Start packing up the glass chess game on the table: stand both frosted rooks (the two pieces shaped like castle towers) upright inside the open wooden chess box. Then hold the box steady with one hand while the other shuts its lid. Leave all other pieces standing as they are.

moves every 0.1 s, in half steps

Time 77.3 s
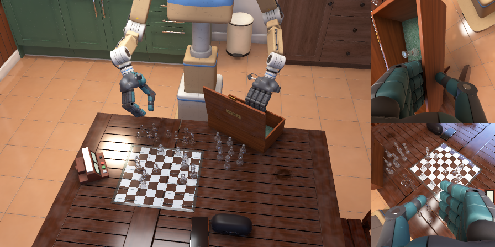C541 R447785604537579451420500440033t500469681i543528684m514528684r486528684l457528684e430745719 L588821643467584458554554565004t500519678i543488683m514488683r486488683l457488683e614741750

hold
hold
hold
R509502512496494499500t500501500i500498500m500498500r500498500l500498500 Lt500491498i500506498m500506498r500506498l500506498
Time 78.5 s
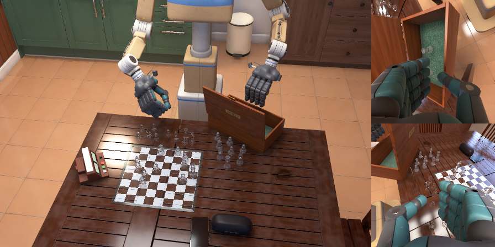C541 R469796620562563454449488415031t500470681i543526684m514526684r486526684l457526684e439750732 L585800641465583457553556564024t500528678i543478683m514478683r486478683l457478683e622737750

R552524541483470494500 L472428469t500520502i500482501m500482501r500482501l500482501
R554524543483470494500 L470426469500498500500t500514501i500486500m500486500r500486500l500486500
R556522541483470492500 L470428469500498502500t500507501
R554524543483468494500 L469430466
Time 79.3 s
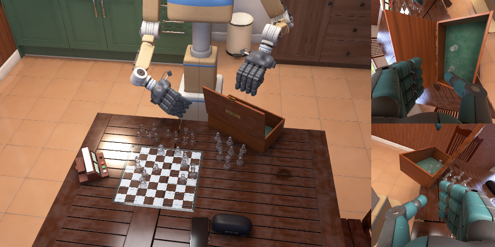C541 R494808638584547473489466407031t500470681i543526684m514526684r486526684l457526684e450752734 L571771623465583456552556565056t500543680i543461683m514461683r486461683l457461683e623740727

R554524541483470494500 L453444452
R554524541485468495500 L452450448
R554524541485468495500 L452456448
R555522539483470494500 L449462445498498500500
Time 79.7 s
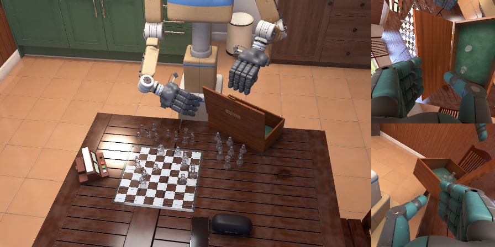C541 R507813646591540489509454411031t500470681i543526684m514526684r486526684l457526684e455752730 L562761611465583456551556565056t500543680i543461683m514461683r486461683l457461683e612744710

R554524541483470494500 L447468443
R553522539483470494500 L450474448
R549520536484472496500 L457480453
R539514527488480497500 L469486466
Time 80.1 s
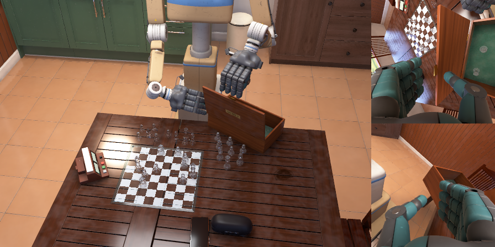C541 R518819654593536503525443421031t500470681i543526684m514526684r486526684l457526684e460750723 L552757599466583455551556565055t500542680i543461683m514461683r486461683l457461683e597745697

R524510520492486498500 L478490479
R512502511 L488492491
hold
R497496503
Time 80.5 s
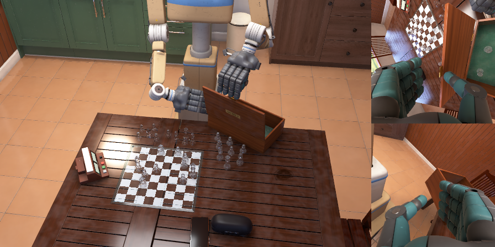C541 R521820656593536506528441424031t500470681i543526684m514526684r486526684l457526684e461750721 L550757597466583455550556565055t500542680i543461683m514461683r486461683l457461683e594745693

hold
hold
hold
R496498501 L500500502
L500502502
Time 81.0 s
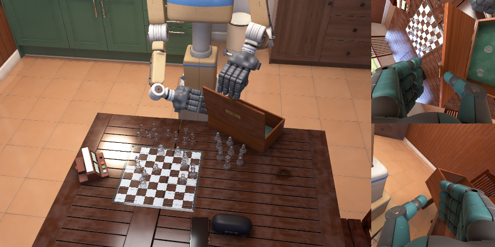C541 R520820656593536506528441424031t500470681i543526684m514526684r486526684l457526684e461750721 L550757597466582455550557565055t500542680i543461683m514461683r486461683l457461683e594745693

R495498503
hold
hold
hold
R502500492 L501512506t500496500i500504500m500504500r500504500l500504500
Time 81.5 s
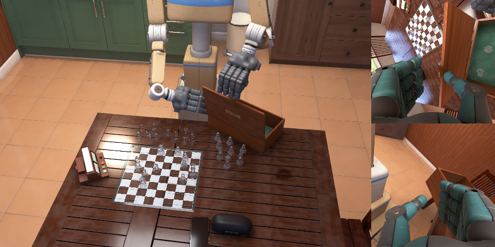C541 R520820656593536506528442424031t500470681i543526684m514526684r486526684l457526684e461750721 L550757597466582455550557565055t500542680i543461683m514461683r486461683l457461683e594745694

R504504484 L502530509t500497499i500501500m500501500r500501500l500501500
R503506478500498500500e492478443 L502542509t500488497i500505499m500505499r500505499l500505499
R505506479 L502546511t500496500i500503500m500503500r500503500l500503500
R506502481 L502546511t500492499i500504500m500504500r500504500l500504500
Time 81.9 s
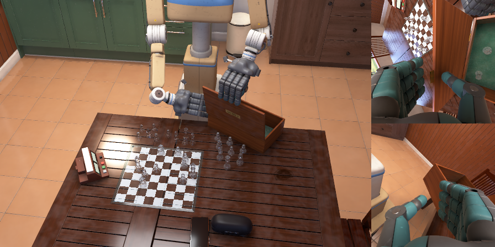C541 R521822651593535507528442424031t500470681i543526684m514526684r486526684l457526684e460746712 L551768599466582455550557565045t500536679i543465683m514465683r486465683l457465683e592747700

R506502491 L502546511500498500500t500501501i500501500m500501500r500501500l500501500
R507500495 L502536511
R507498495 L500526508
L501514506
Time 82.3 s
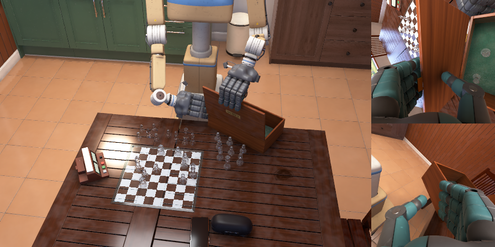C541 R523823649593536507528442424030t500470681i543526684m514526684r486526684l457526684e460745707 L552776600466582455550557566044t500536680i543466683m514466683r486466683l457466683e591749705

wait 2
L498496502
hold
R499496504
hold
L497496503
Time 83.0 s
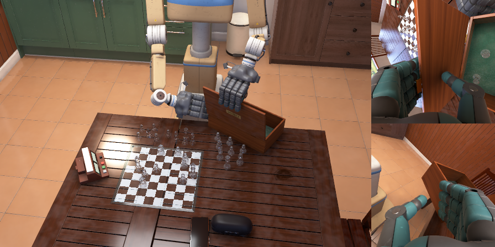C541 R523823649593536507528442424030t500470681i543526684m514526684r486526684l457526684e460745707 L552776600466582455550557566045t500537680i543466683m514466683r486466683l457466683e591749706

hold
L497496503
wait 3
R500496502
hold
R502494500
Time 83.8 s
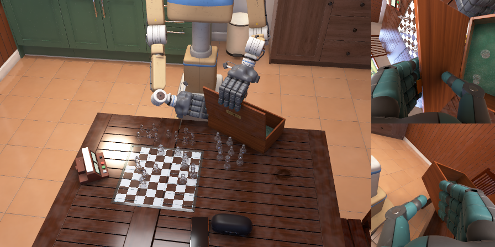C541 R523823649593536507528442424030t500470681i543526684m514526684r486526684l457526684e460745707 L551776600466582455550557566045t500537680i543466683m514466683r486466683l457466683e590749706

hold
hold
hold
hold
L507494506t500498500i500502500m500502500r500502500l500502500
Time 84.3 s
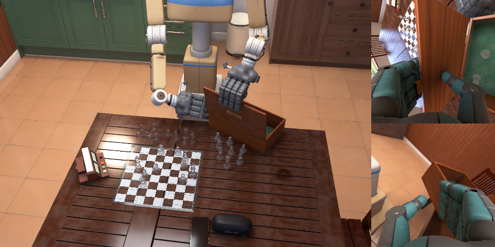C541 R523823648593536507528442424030t500470681i543526684m514526684r486526684l457526684e460744707 L551776600466582455550557566045t500537680i543466683m514466683r486466683l457466683e590749706

L516494512t500496500i500504500m500504500r500504500l500504500
L520494521
R500496502 L524492528t500496500i500504500m500504500r500498500l500504500
L527492535t500496500i500504500m500504500l500504500
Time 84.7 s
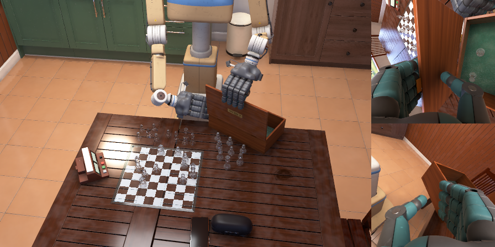C541 R523823648593536507528442424030t500470681i543526684m514526684r486526684l457526684e460744706 L556775604466582455550557566038t500533680i543469683m514469683r486469683l457469683e596748709

L530494540t500496500i500506500m500506500l500499500
L533496542500498500500t500496500i500509500m500509500
L535498545t500496500i500506500m500506500
L534502547t500496500i500504500m500504500
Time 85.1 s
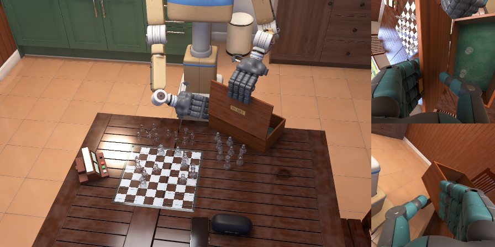C541 R523823648593536507528442424030t500470681i543526684m514526684r486526684l457526684e460744706 L562774611466582454549557566033t500530680i543471683m514471683r486471683l457471683e605747717

Rl500501500 L536506547t500496500i500504500m500504500
L535510545t500496500
Rl500501500 L533512544t500500501
R500496502l500501500 L533520542t500501500
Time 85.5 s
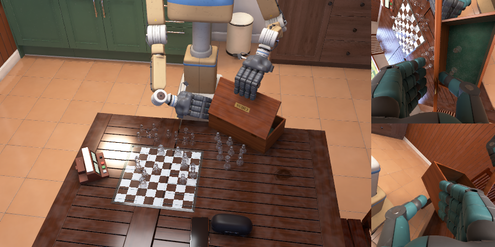C541 R523823648593536507528442424030t500470681i543526684m514526684r486526684l457526684e460744706 L571777622466582454549557566030t500527680i543471683m514471683r486471683l457471683e616743728

Rl500501499 L532530540
Rl500502499 L527538535498500500500t500501500
L523542532t500496499i500500501m500500501r500500501l500500501
Ri500501500 L522540532t500488496i500504499m500504499r500504499l500504499
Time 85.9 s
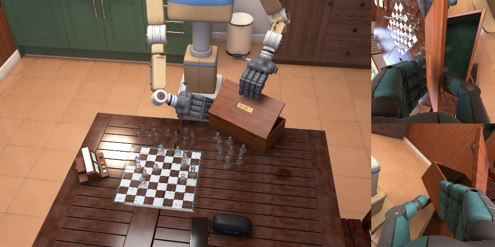C541 R524823648593536507528442424030t500470681i543526684m514526684r486526684l457526684e460744706 L577785630466582454549557566032t500529680i543471683m514471683r486471683l457471683e620740739

L522538530t500484495i500506499m500506499r500506499l500506499
L522534530t500479492i500508498m500508498r500508498l500508498
L522534530t500486495i500505499m500505499r500505499l500505499
L519532527t500510503i500500501m500500501r500500501l500500501
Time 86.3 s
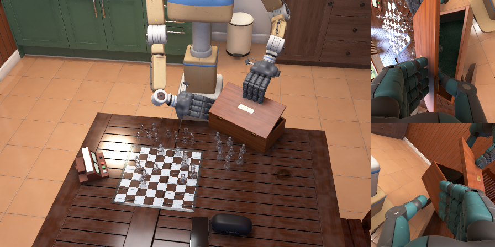C541 R524823648593536507528442424030t500470681i543526683m514526683r486526683l457526683e460744705 L582793636466582454549558565013t500515676i543477682m514477682r486477682l457477682e622737747

R502496502 L520532529t500516505i500498502m500498502r500498502l500498502
Rl500502499 L518530529t500517504
L517528524t500515503i500498501m500498501r500498501l500498501
L511524517t500511502i500498500m500498500r500498500l500498500
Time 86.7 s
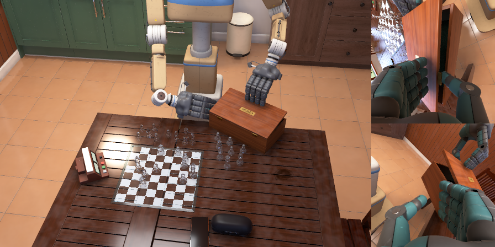C541 R524823648593536507528442424031t500470681i543526683m514526683r486526683l457526683e460744705 L587801641466582454549557565031t500532681i543475684m514475684r486475684l457475684e622736752

L506524510t500508501i500498500m500498500r500498500l500498500
R498496502l500501500 L499520504t500505500i500498500m500498500r500498500l500498500
R498496500 L498516502t500501499
Rl500501500 L498512502t500498499
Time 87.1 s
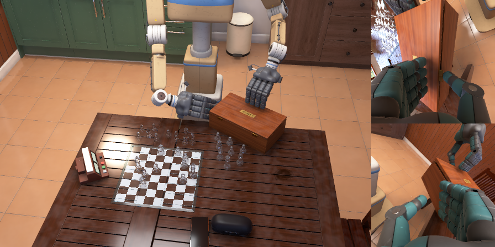C541 R524823648593536507528442424031t500470681i543526684m514526684r486526684l457526684e460744705 L588806642466582454549557566042t500540682i543473684m514473684r486473684l457473684e620737753

R500496502l500499500 L498510502t500497498i500498499m500498499r500498499l500498499
Rl500499500 L498506502t500495498
R502496502l500499500 L500504502t500495499
L500502502t500495499i500499500m500499500r500499500l500499500
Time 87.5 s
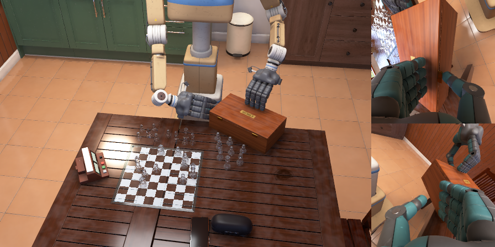C541 R524823648593536507528442424031t500470681i543526684m514526684r486526684l457526684e460744705 L587809642466582454549557566040t500537680i543471683m514471683r486471683l457471683e618738753

Rl500500499 L500502502t500499499
Rl500501500 L498502502t500497499i500501500m500501500r500501500l500501500
R500496500 Lt500498500i500499500m500499500r500499500l500499500
L498500502
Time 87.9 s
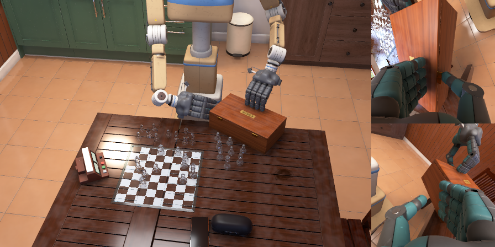C541 R524823648593536507528442424030t500470681i543526684m514526684r486526684l457526684e460744705 L587810642466582454549557566037t500534680i543471683m514471683r486471683l457471683e618738752

L498502502
Rl500501500 L498502502
L500502502
L500502502
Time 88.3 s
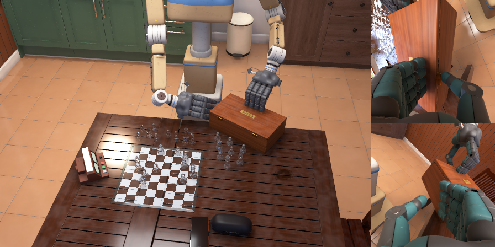C541 R524823648593536507528442424030t500470681i543526684m514526684r486526684l457526684e460744704 L587811642466582454549557566038t500533680i543470683m514470683r486470683l457470683e617738752

L500502502
L499504504
L500504502
L500506502
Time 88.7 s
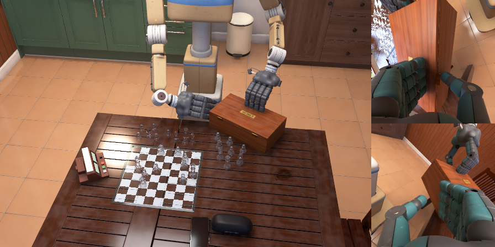C541 R524823648593536507528442424030t500470681i543526684m514526684r486526684l457526684e460743704 L587811642465582454549558565038t500533680i543469683m514469683r486469683l457469683e617738752

hold
Rl500502500 L500506502
hold
Li500501501m500501501r500501501
hold
R500494502t500498500i500503500m500503500r500503500l500504500 Lt500504501i500497501m500497501r500497501l500497501
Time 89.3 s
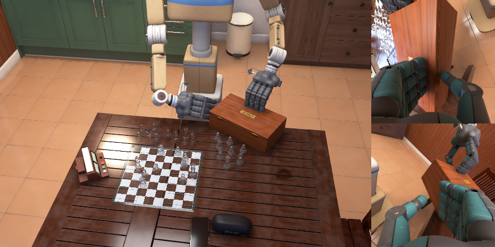C541 R524823648593536507528442424030t500470681i543526684m514526684r486526684l457526684e460743704 L587811642465581453549558565038t500533680i543469684m514469684r486469684l457469684e617738752

R495492505t500496500i500505500m500505500r500505500l500508500 L500500502t500509500i500491500m500491500r500491500l500491500
R490490510i500505500m500505500r500505500l500509500 L499496504t500515500i500485500m500485500r500485500l500485500
R484488515l500508500 L502492509t500518500i500481500m500481500r500481500l500479500
R481486520l500504500 L509488516i500485500l500486500
